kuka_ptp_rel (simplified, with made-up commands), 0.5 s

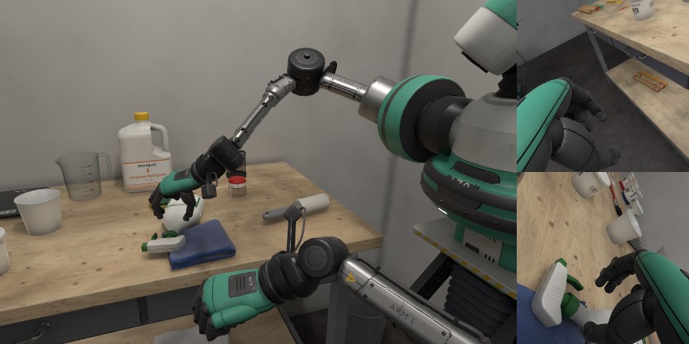R joints -52 132 35 100 50 -59 82, 585 -365 95, 8 -35 -93, 93 -30 19, 46, tips 15 16 125, 24 77 126, 6 77 125, -10 41 66, -22 39 60. L joints 50 29 -55 103 28 -60 55, 551 -17 67, 14 -35 -92, -96 17 -21, 20, tips 15 -22 124, 15 -71 126, 6 -44 74, -10 -40 66, -22 -39 60. Torso joints 301. Camera 624 416 469, -30 -90 -33, -95 31 -1

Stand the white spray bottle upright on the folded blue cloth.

R: PTP_REL {A1 -2.39, A2 -1.16, A3 -0.22, A4 -2.83, A5 0.82, A6 4.66, A7 -1.29}
R: GRIP(38.1)
R: SET_thumb({thumb_x 0.6, thumb_y 6.3, thumb_z -1.0})
R: SET_index({index_x 0.0, index_y -2.9, index_z -0.6})
R: SET_middle({middle_x 0.0, middle_y -3.6, middle_z -0.2})
L: PTP_REL {A1 0.06, A2 0.02, A3 -0.08, A4 0.03, A5 -0.01, A6 -0.01, A7 0.08}
